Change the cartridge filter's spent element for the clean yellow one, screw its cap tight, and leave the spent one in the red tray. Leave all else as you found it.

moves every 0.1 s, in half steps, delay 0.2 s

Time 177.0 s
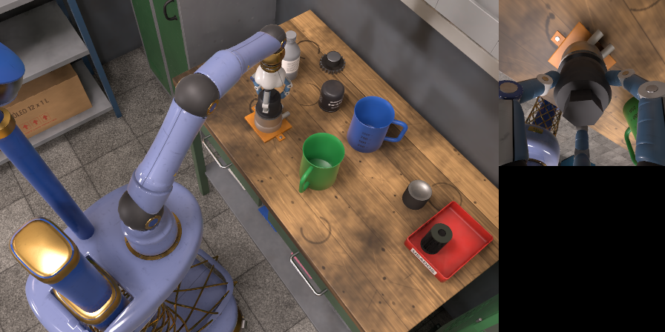C560 R515789479500600501559501419063t500462645i534521646m465521645e472703414

R498504500500610500500
R498504500500612500500
R498506500498604500500t500523493i465483485m535482484
R496506500498568500500t500508498i487494497m513494497
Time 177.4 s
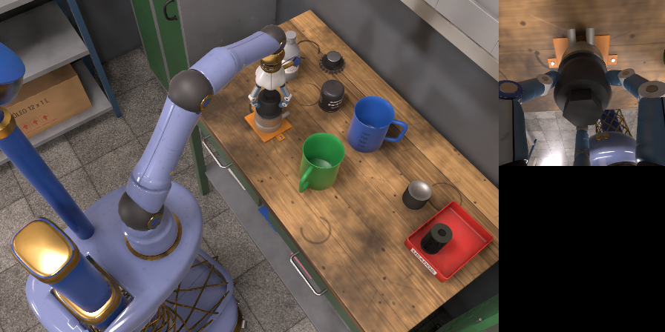C560 R515789479500600501481501402063t500462645i535521646m465521645e468702416

R496504502498530500500t500499500i500500501m500500501
R498504500500510500500t500499500i500501500m499500500
Rt500499500i500501500m498500500
R498504500t500498500i500502500m498501500
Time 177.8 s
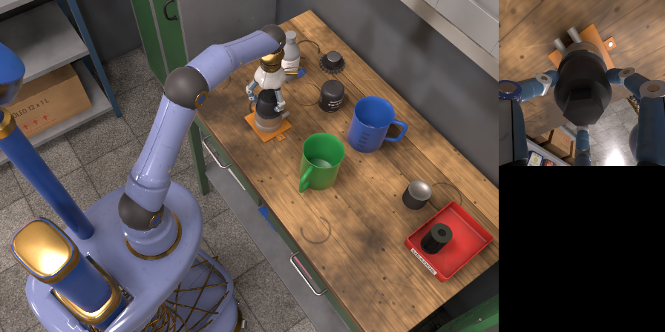C560 R515789479500600500452500412067t500460645i537521646m465522646e467703418

Rt500497500i501502500m496502500
Rt500497500i501502500m497501500
R500500500500492500500i501502500m499501500
R500500500498456500500i501501500
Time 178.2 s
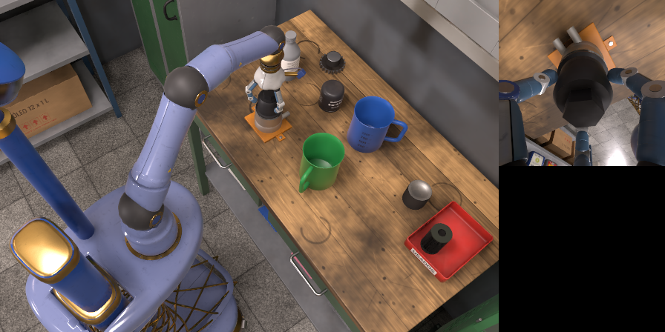C560 R515790479500600500451500413073t500457646i539523646m461523646e467703418

R500500500498414500500
R500500500500394500500t500499500m499500500
R500498500500392500500t500498501e523500484
R500498500500390500500i501499500m499500501
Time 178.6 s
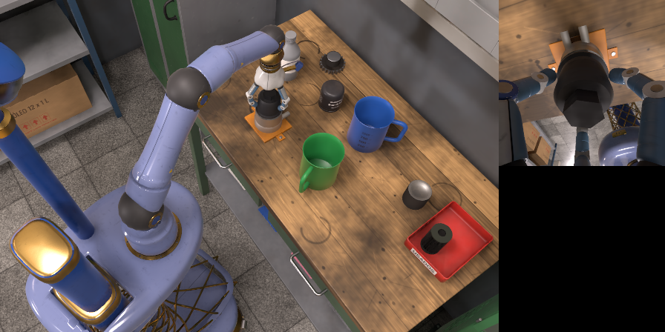C560 R515790479500600500502500400075t500455646i540524646m461523646e469703416

R500500500498392502500
R500502500498392502500
R500500500500392500500
R502500500500392500500
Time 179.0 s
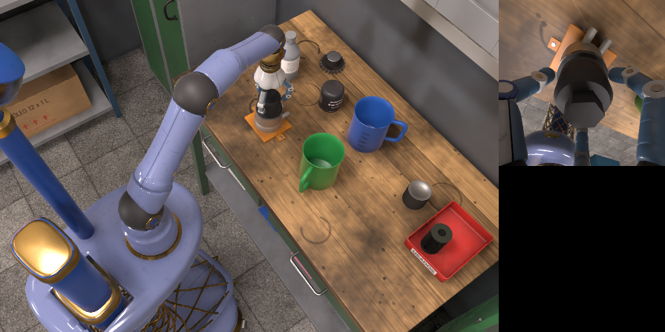C560 R515790479500600499567500426077t500454646i540523646m460524647e472703414

R500500500500390500500
R500500500500390502500e525508484
R500500498498390500500
R502500498498392500500
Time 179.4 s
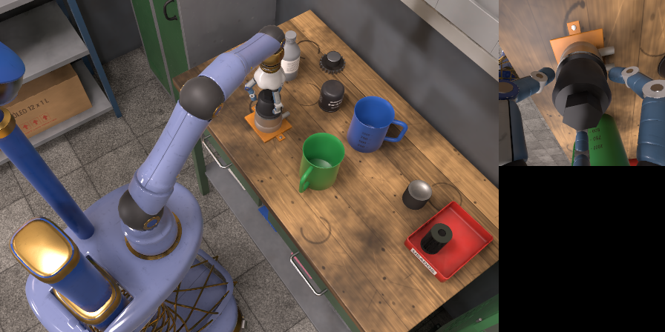C560 R515790479500600500600500498077t500454646i540523646m460524647e475704412

R500500500498392502500
R500500500500392502500
R500500500500392500500e525510484
R500500500500390500500
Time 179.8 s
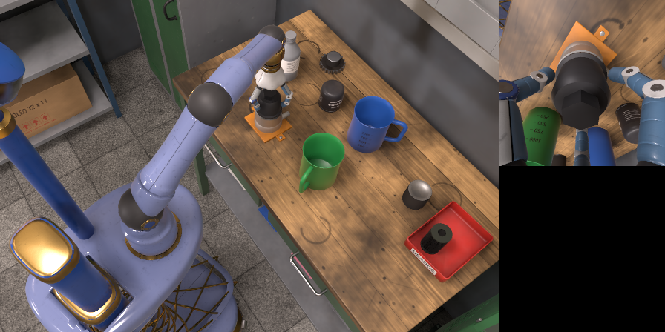C560 R515790479500600500563500578077t500454646i540523646m460524647e481706408

R500500500498390500500
R500502500498392500500
R500500500500392500500
R500500500500392500500e527518486
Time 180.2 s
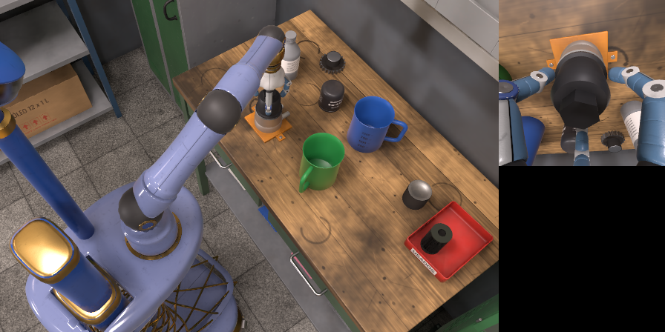C560 R515790479500600500496500600077t500454646i540523646m460524647e485708406

R500500500498392500500
R500500500498392500500
R500500500498390500500
R500500500500390502500
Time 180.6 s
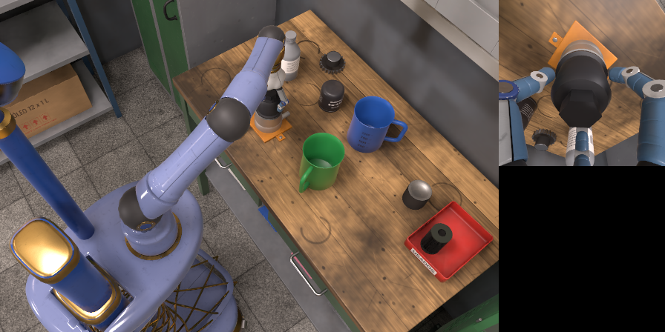C560 R515790479500600500419500558077t500454646i540523646m460524647e491712402

R500500500500392502500e525522490
R500500498500392500500
R500502500500392500500
R500502500498392500500e522524494
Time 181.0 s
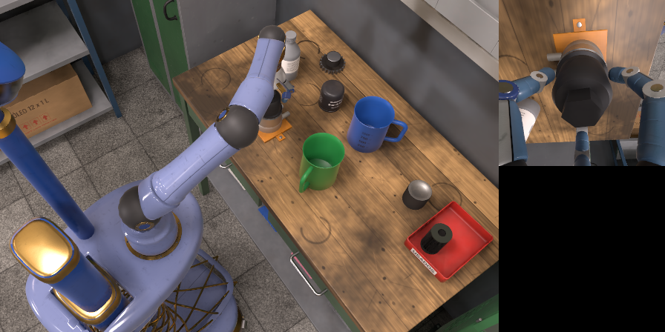C560 R515790479500600500402500480077t500454646i540523646m460524647e496716400

R500500500498392500500
R500500500500392500500
R500500500500398500500t500503500i497499500m502498500e519524492
R500500500500432500500t500508500i493496500m507496500
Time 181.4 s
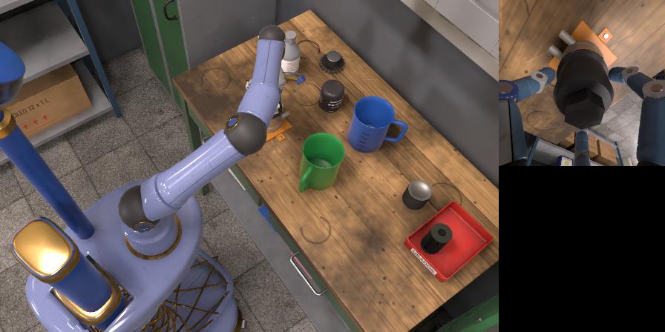C560 R515790479500600500439500421077t500454646i540523646m460524647e499720399

R500500500500472500500t500503500i496498500m504497499
R500500500500492500500t500514497i481489496m518489495
Rt500526492i466480486m533481486
Rt500535485i456474475m543476476
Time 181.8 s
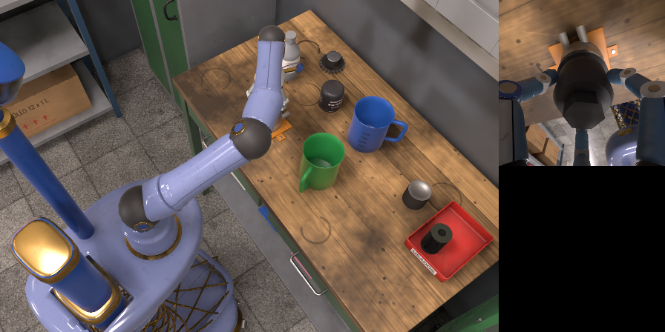C560 R515790479500600500476500403067t500459646i537522646m464520646e502723398

hold
R500498500500508500500t500533486
R500498500500546500500
R500498500502586500500i458473475
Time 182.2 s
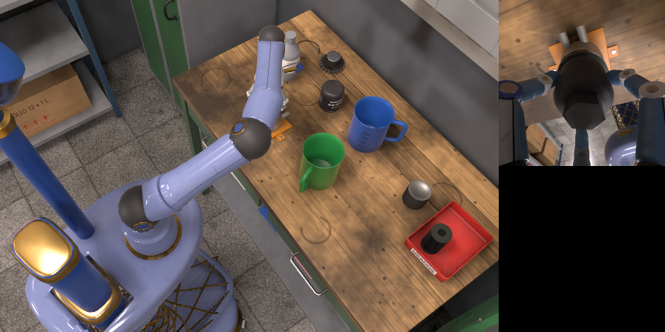C560 R515790479500600500476500403063t500462646i535522646m466520646e502723399

R500498500502606500500
R498498500502608500500e482480503
R498498500500610498500
R498498500500610498500i457474475m540478477
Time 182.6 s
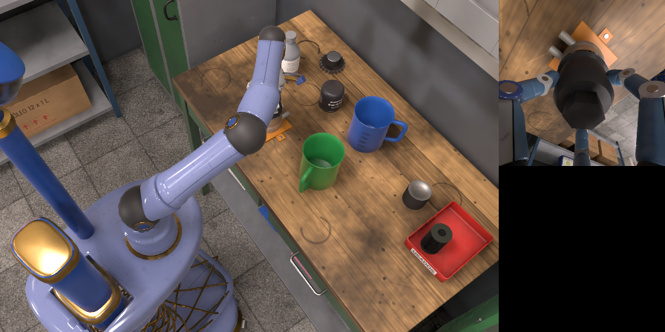C560 R515790479500600500417500443063t500461646i536521646m466519646e498719400

R498498500502610500500
R498498498502610500500
R498498498502610498500e480480506
R498498500502608498500
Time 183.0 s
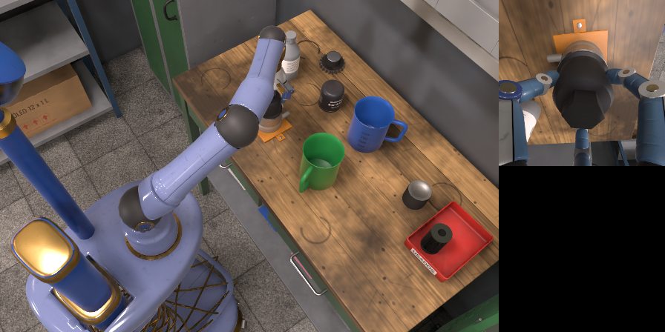C560 R515791479500600500401500512063t500460646i536520646m467519646e494715401

R496498500502608500500
R496496500500608500500
R496496500500610500500
R496496502502610498500
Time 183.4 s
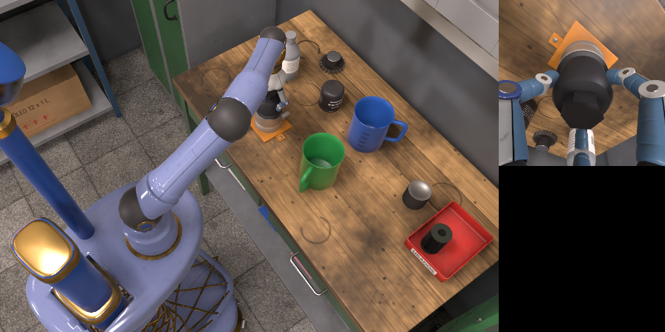C560 R515791479499600500449500586063t500460646i536520646m466519646e489710404

R496496502500608498500e479486512
R496496502500608498500
R496496502502608498500
R496496504502608498500
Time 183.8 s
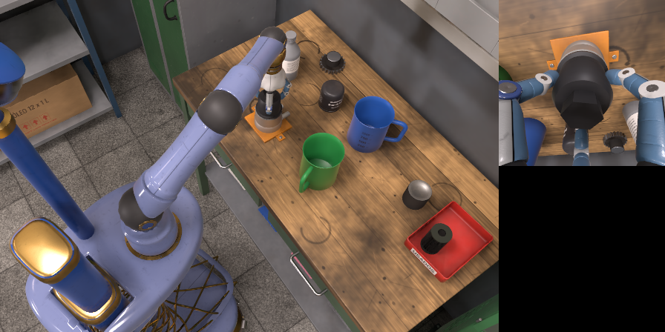C560 R516791478499600500527500596063t500460646i536520646m466518646e484707406

R496496504500610500500
R496496504500610500500
R496496504500608498500e481494512
R496496504500608498500
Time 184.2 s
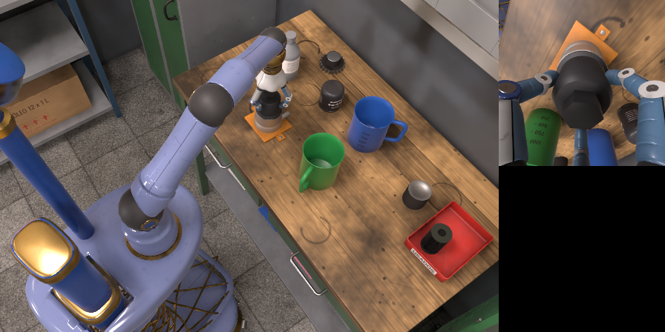C560 R515791478499600500589501546063t500460646i535520646m466518646e479705409

R498496504500608498500i459474476m542480477
R498496506500608498500
R498496506502608498500
R500496504502608500500
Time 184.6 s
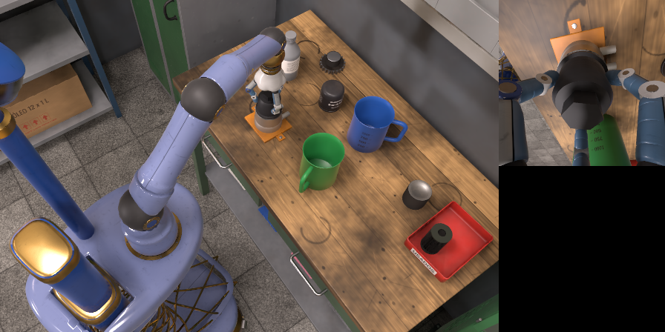C560 R515791478500600500597500477063t500460646i535521646m466519646e476704411

R500496504500610500500
R500496504500610498500e485498511
R500496504500608498500
R500496502502608500500
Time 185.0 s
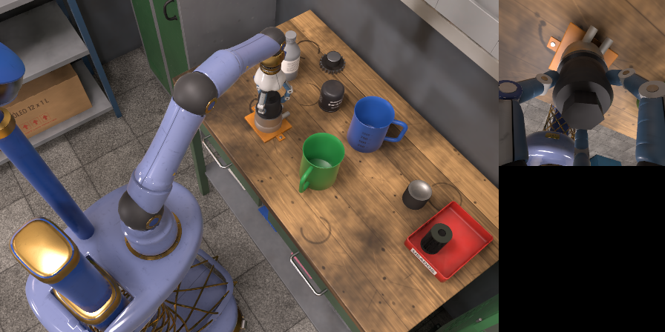C560 R515791479500600500540500409063t500461645i535521646m466519646e471703415

R500494502502608500500
R500494502500602498500t500526491i467478484m533483485
R500494502500568498500t500509498i488492497m512494497
R500494500500528500500t500499500i499500500m499500500
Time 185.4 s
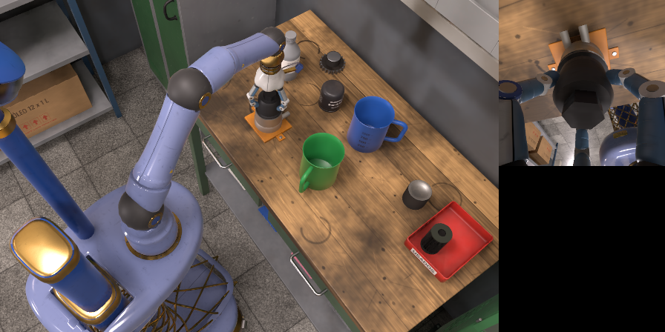C560 R515791479500600500463500407064t500461645i536521646m466520646e467703418

R500496500500508500500t500499500i500501500m498500500
R500496500t500499500i500501500m498500500
Rt500498500i500501500m499500500
Rt500496500i502501500m497501500
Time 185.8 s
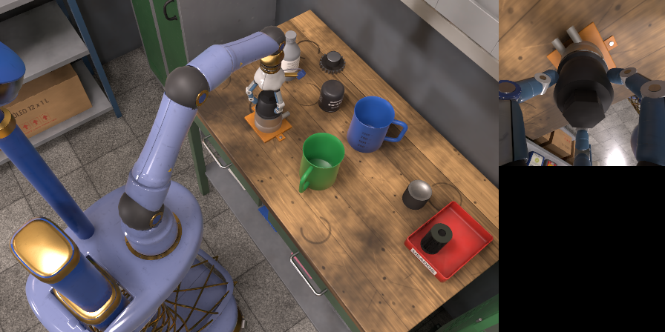C560 R515791479500600500451500413069t500458646i539522646m464521646e467703418

Ri502501500
R500500500500492500500t500499500
R500500500500454500500t500499500i500501500m498501500
R500500498500412500500
